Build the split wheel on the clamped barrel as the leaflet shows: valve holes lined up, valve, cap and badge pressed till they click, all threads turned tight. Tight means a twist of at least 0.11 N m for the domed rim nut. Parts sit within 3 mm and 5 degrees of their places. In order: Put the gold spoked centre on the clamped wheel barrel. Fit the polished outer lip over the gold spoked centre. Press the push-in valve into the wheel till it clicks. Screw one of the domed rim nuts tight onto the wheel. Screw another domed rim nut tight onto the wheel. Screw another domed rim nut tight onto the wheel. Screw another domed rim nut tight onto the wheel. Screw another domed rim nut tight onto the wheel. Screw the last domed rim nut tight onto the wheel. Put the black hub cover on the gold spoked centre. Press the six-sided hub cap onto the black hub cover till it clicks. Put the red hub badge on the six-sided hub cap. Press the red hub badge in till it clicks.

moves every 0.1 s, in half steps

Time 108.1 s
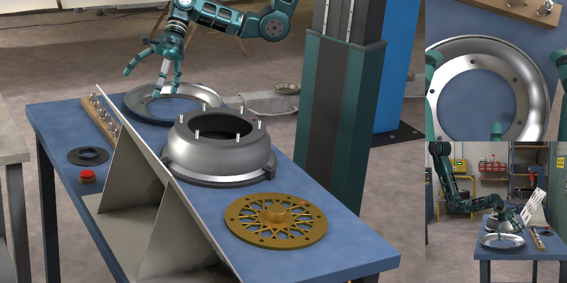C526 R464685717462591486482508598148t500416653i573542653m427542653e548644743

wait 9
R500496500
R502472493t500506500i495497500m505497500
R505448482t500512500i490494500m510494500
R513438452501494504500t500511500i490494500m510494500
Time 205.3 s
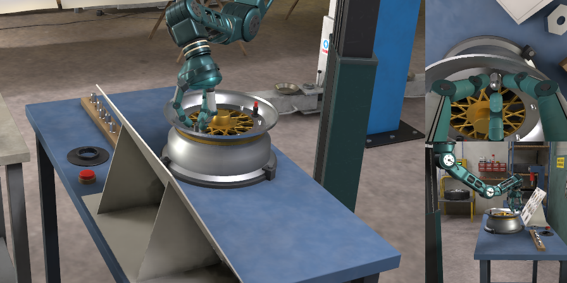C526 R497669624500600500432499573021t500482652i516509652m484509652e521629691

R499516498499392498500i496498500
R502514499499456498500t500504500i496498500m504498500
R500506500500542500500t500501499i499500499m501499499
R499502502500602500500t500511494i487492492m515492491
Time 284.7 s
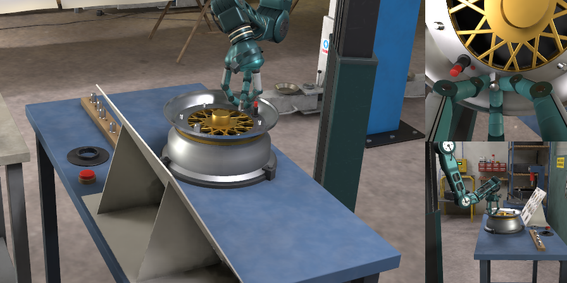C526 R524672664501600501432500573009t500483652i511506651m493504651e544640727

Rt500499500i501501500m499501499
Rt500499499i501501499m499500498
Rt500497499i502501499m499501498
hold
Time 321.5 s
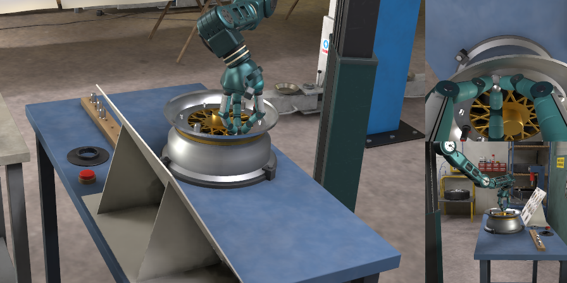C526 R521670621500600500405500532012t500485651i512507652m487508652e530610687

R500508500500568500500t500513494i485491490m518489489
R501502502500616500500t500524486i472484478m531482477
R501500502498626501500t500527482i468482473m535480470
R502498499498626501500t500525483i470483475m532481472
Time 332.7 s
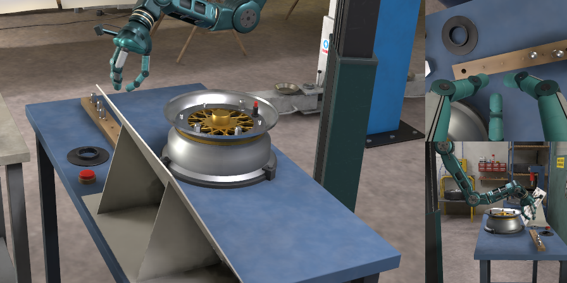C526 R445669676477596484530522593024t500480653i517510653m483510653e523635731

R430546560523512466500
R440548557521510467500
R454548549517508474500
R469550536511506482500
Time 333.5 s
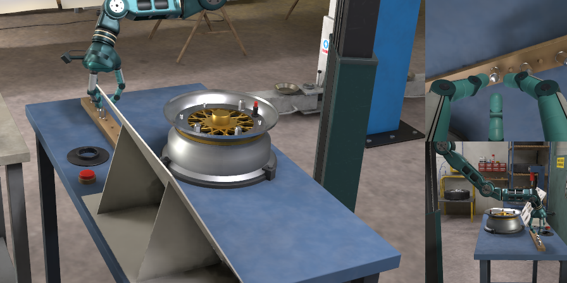C526 R433686690501600500540500592024t500480653i517510653m483510653e501619729

hold
hold
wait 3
R502498499
hold
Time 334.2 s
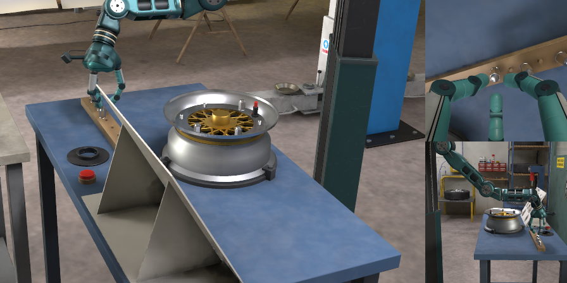C526 R433686689500600500540500592024t500480653i517510653m483510653e501619729

hold
hold
R498510499
R497520497
R498526499
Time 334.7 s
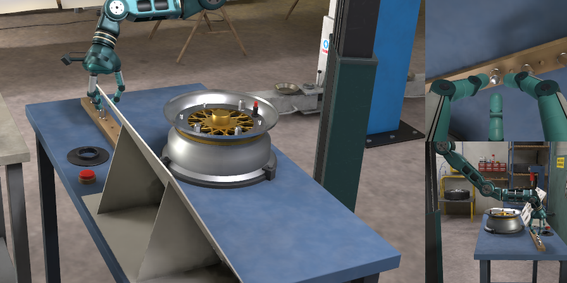C526 R433688689500600500539500592024t500480653i517510653m483510653e500618728

R498526499
R498522501
R500516500
R501510502
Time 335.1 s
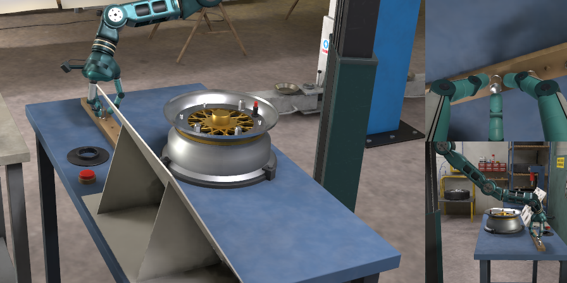C526 R433693689500600500540500592024t500480653i517510653m483510653e499617728

hold
R500500500
Rt500503500i497498500m503498500
Rt500505500i495497500m505497500
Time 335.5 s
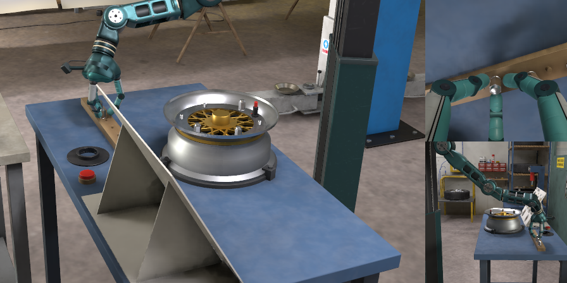C526 R433693689500600500539500592021t500482653i516509653m484509653e499617728

Rt500505500
Rt500505500i495497500m505497500
Rt500506497i492495496m508495496
Rt500518489i477487484m523487484
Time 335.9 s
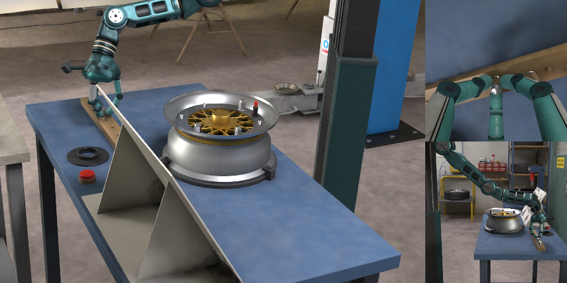C526 R433693689500600500539500592013t500485653i513507653m487507653e499617728

Rt500528482i467481471m534481471
Rt500526483i468482473m532481473
Rt500527481i466481470m534480469
Rt500528480i466480469m535480468
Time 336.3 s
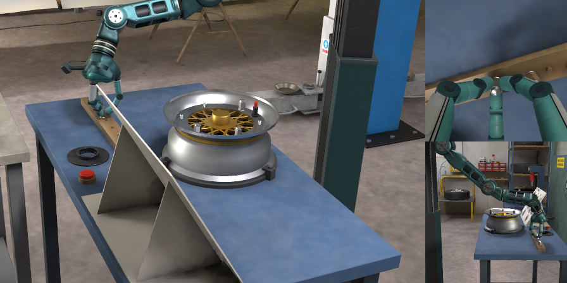C526 R433693689500600500539500592009t500488651i511506651m489506651e499617728

hold
R500496500i465480468
R505472496499496504500
R515450494497492509500
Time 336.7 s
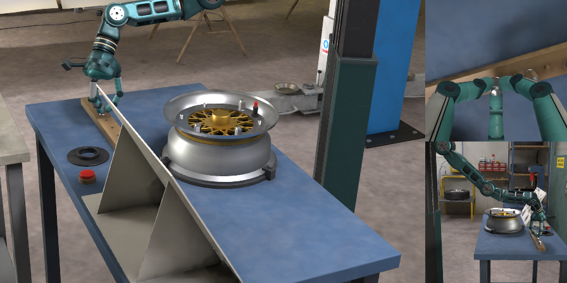C526 R433689689498600499538501593009t500488651i511506651m489506651e500618728

R530444489491486519500
R542448486488482529500
R553452482485478534500
R562452478482472539500
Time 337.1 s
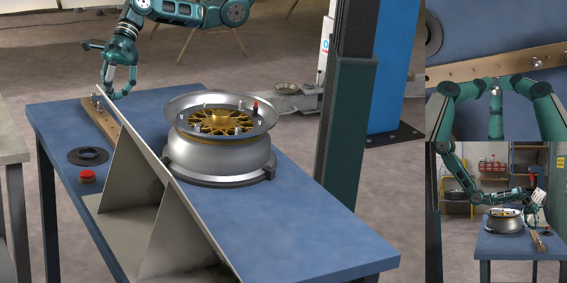C526 R441678685478597488523517596009t500488651i511506651m489506651e516632733

R572452475485466540500
R583450469493460531500
R592450465500454521500
R595454462505450511500
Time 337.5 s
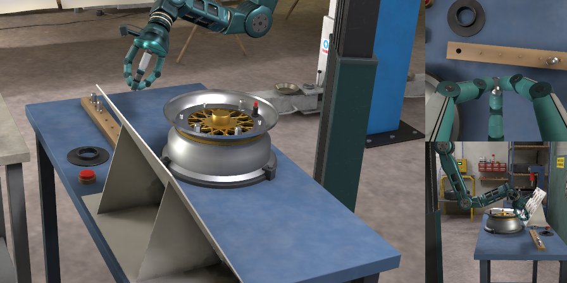C526 R458668679464590475490523597008t500488651i511506651m489506651e533640738

R598460463510448507500
R598466463514448504500
R598474465516450499500
R592480465523452487500
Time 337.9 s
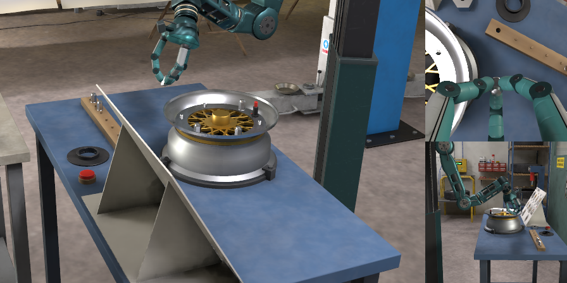C526 R479662672472592473457513589009t500488651i511506651m489506651e536641736

R584486467533456478500
R574494470536460473500
R569502471536464473500
R562512476531468476500
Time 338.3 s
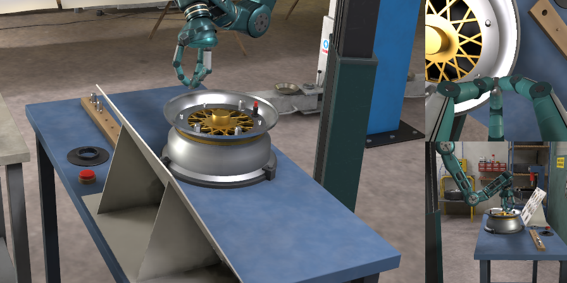C526 R494661666493599492435501576008t500488651i511506651m489506651e530636725

R553520482524474483500
R533530490512484490500
R515532495505492494500
R504522501
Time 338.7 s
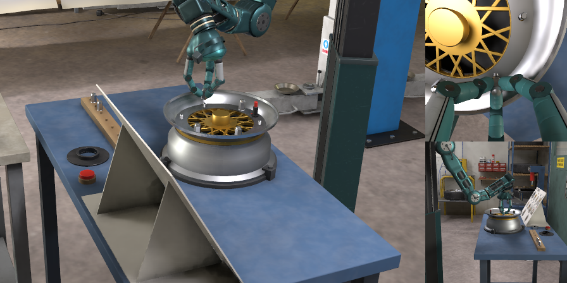C526 R501667664500600501427500569008t500488651i511506651m489506651e530634720

Rt500527482i465481468m535480467
R498500501498500501500
hold
hold
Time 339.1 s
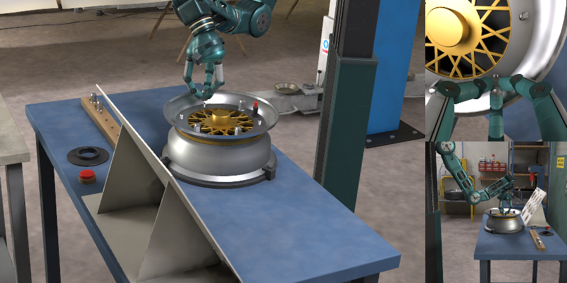C526 R500668664500600500427500569008t500488651i511506651m489506651e530635721

R500502500
R500506500
R500510500
R500510500
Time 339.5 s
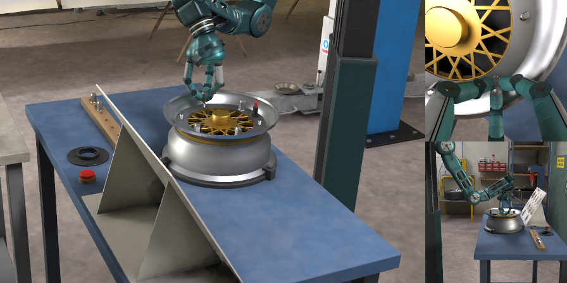C526 R500669664500600500427500569008t500488651i511506651m489506651e530635721

R500510500
R500510500
R500508500
R500508500
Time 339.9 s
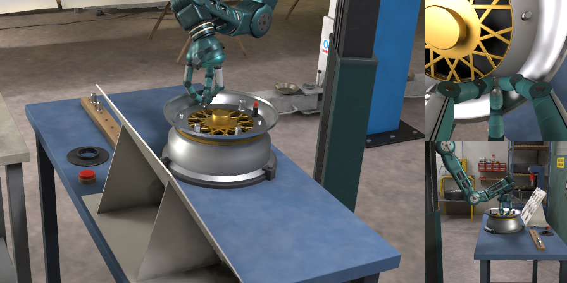C526 R500671664500600500427500569008t500488651i511506651m489506651e531635721

hold
hold
R498500501499544502500
R498500501501590502500
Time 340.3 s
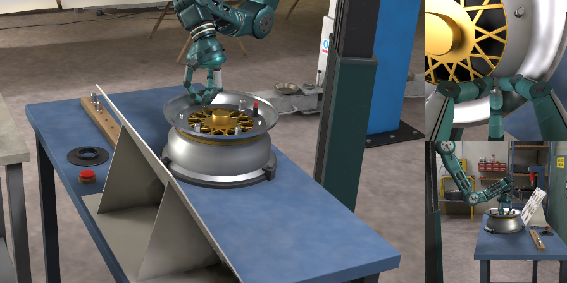C526 R501671665499600500442500582008t500488651i511506651m489506651e532636723

R498500501500614500500
R498500501498614501500
R500500500498614501500
R500498500498606501500t500521487i472485478m529484477
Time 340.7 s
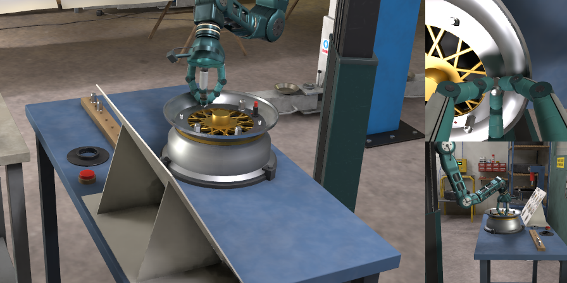C526 R501671665500600500520500598008t500488651i511506651m489506651e541640728

R500490500498568501500t500508496i489494494m511494494
R500480500499518502500t500499500i500500501m500500501
R500478500501460502500t500499500i501500500m499500500
R500482500500414500500t500499499i501501499m499500499
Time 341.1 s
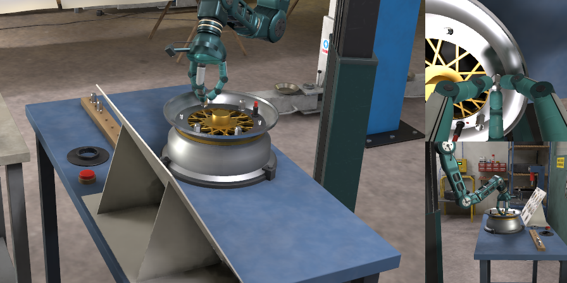C526 R501668664499600500520500598013t500486651i513507652m487508652e542640729

R498494501500392500500t500498499i501500498m499501498
R498502501500386500500t500500502i499499501m499501501
R500512500502384499500t500501500i497498499m503498499
R499518498501392498500t500511495i484491491m516490491
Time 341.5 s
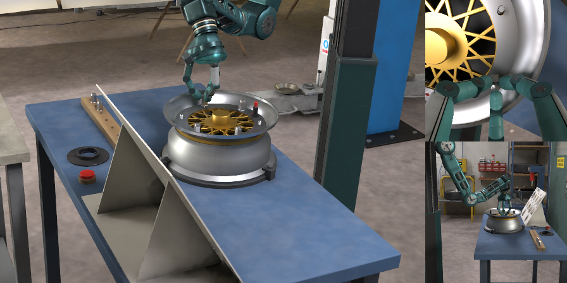C526 R500669665499600500443499582012t500485652i511507651m487507652e534637724

R500514500499432498500t500499501i499500501m499500501
R500508500499482498500t500509496i489494494m512493493
R500508500502542499500t500521489i476486483m525485482
R500506500502586499500t500529480i466480469m535480469
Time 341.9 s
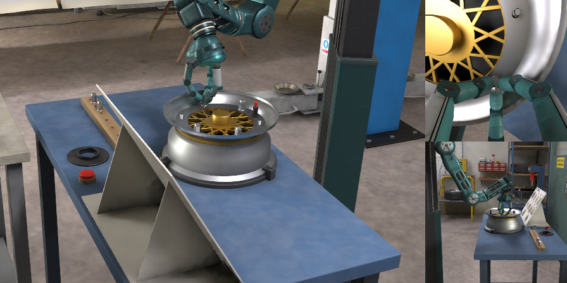C526 R500670664499600500442500582009t500487651i510506651m488507651e532636723

R500504500500610500500t500527482i468482472m533481472
R501504502499616498500t500525483i470483474m531482474
R500504500498618501500t500524484i470483475m531482475
R502502499498610501500t500519489i477486483m524486483
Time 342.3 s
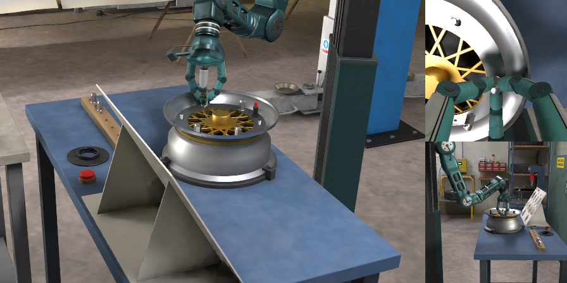C526 R500670665500600500518500598008t500487651i510506651m488507651e540640728

R502496499498570501500t500507497i491495495m509495495
R501490498498520501500t500499500i501500500m499500500
R499488498500462500500t500499500
R499488498501418502500t500499499i501500499m499501499
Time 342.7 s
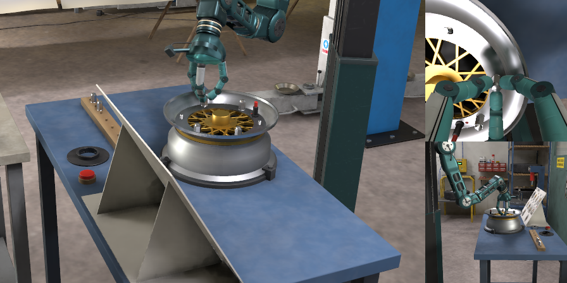C526 R500669664500600500519500598012t500486651i512507651m487508651e542640728

R500494500501394502500t500498499i501500499m499501499
R500500500500388500500t500500501i502501501m497501501
R498510501499386498500t500501501i498499500m502499500
R498516499499392498500t500512495i485491491m515491492
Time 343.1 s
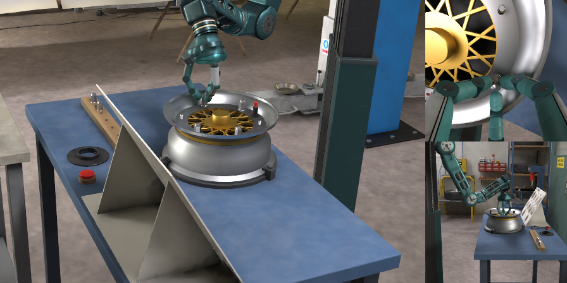C526 R501669665499600500443500582013t500485652i512507651m487508651e534637724

R499514498500432500500t500499501i498499501m501499501
R500506500500482500500t500504498i495497498m504498498
R500506500500542500500t500516492i481489488m519489488
R500504500502586499500t500527482i468481472m532481473
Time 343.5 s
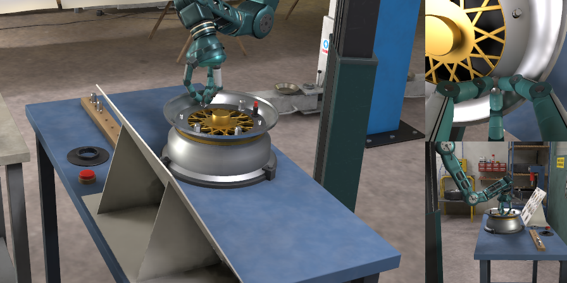C526 R500670664499600500442500582009t500487651i510506651m488507651e532636723

R501502502500610500500t500528481i467481470m534481471
R501502502500616500500
R501502502498618501500m532481472
R500500500498608501500t500521487i474485479m526485480
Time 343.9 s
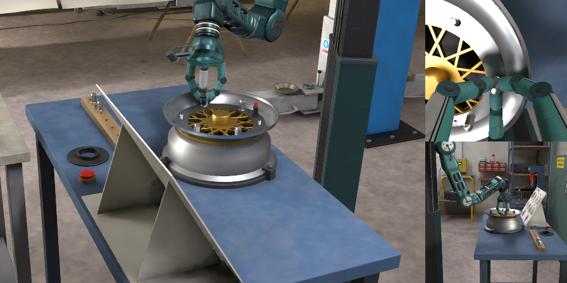C526 R500670665500600500519500598008t500488651i510506650m488507650e540640728

R500492500498570501500t500507497i490494495m510494495
R502486499499520502500t500499500i500500501m500500501
R500486500499462502500t500499500i501500500m499500500
R500488500501416502500t500499499i501501499m499501499
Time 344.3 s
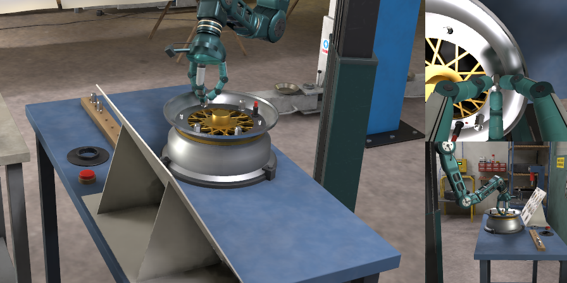C526 R500669665500600500519500598012t500486651i512507652m487508652e542640729

R500492500500394500500t500498499i501500498m498501498
R499500498500388500500t500500501i502501501m498501501
R498510499500386500500t500503500i495497498m504497499
R498518499500392500500t500515492i479488487m520488488
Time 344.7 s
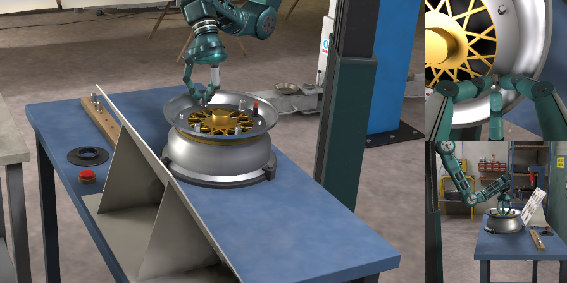C526 R500669664499600500443500582011t500486651i511506651m487507651e534637724

R498514501499432498500t500498501i502501501m500500501
R500508500t500506498i493496497m507496497
Rt500518491i479488486m521488486
Rt500529481i466480470m533481471
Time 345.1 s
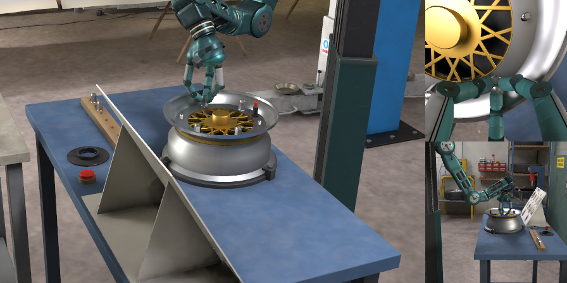C526 R500670664500600499427500568009t500487651i510506651m488507650e531635721

Rt500529480i466480469m534480470
Rt500528481m533481471
R500504500502510499500
R500504500502546499500
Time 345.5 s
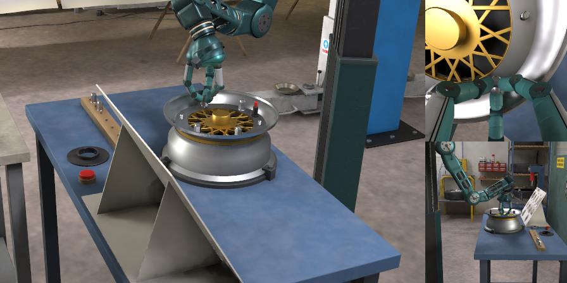C526 R500670664500600500430500572008t500488651i510506650m488507650e531635722

R501504502501586502500
R501504502501610502500
R501504502500616500500
R500504500500618500500
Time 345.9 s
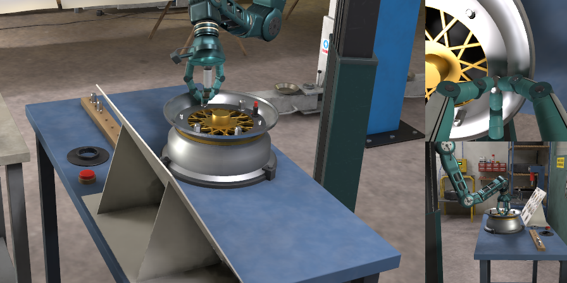C526 R500670665500600500498500600008t500488651i510506650m489507650e538639727

R500502500498610501500t500522487i473485479m526485480
R500496500498570501500t500508496i490494494m510494494
R500490500499522502500t500499500i500500501m500500501
R499488498501462502500t500499500i501500500m499500500
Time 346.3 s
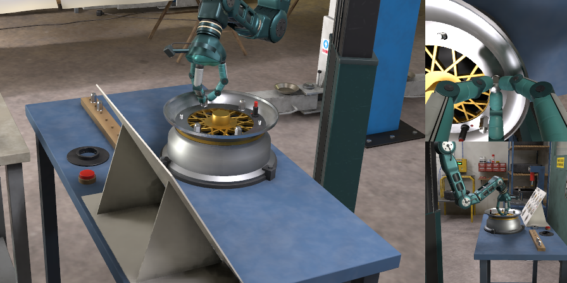C526 R500670665500600500534500594012t500486651i512507652m487507651e542641729

R500488500501416502500t500499499i501501499m499501499
R500492500500394500500t500498500i501500499m499501499
R498500501500388500500t500500502i502501502m500500502
R498510499500386500500t500501502i503502502
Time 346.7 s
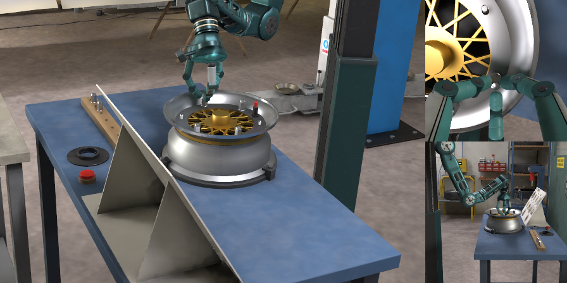C526 R501669665499600500460499592015t500485652i513508652m486508652e536638726

R498516499499394498500t500503501
R499514498499432498500t500505498i493496497m505497497
R500506500499482498500t500516491i479488487m519489487
R501502502500542500500t500521486i473484480m526485480
